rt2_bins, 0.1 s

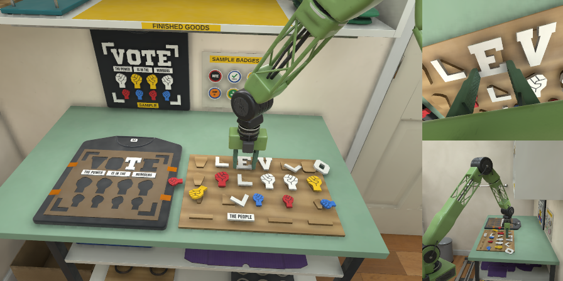R 759 -168 22, 0 0 -100, -86 -50 0, 50. Base. Camera 487 472 648, 42 -67 -61, -84 -54 2

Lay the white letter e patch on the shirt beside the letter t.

0 128 128 132 128 128 128 134 128 128 128
